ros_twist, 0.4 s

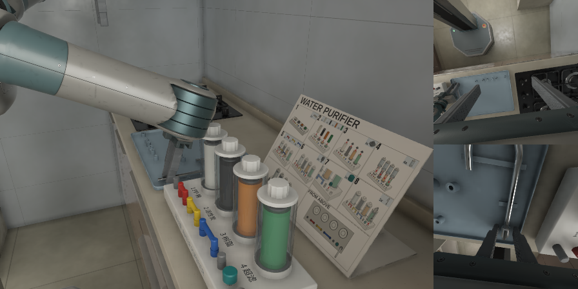R 486 2 23, -30 -1 -95, 2 -100 0, 35. L 381 416 452, 0 0 -100, 0 100 0, 128. Base. Camera 296 -907 532, 33 85 -40, 93 -36 -1

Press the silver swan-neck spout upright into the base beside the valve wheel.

right_twist: {linear: {x: -0.001, y: 0.001, z: -0.002}, angular: {x: -0.01, y: -0.01, z: 0.00}}
right_gripper: {position: 0.000}
left_twist: {linear: {x: 0.000, y: 0.000, z: 0.000}, angular: {x: 0.00, y: 0.00, z: 0.00}}
left_gripper: {position: 0.128}
cmd_vel: {linear: {x: 0.000, y: 0.000}, angular: {z: 0.000}}
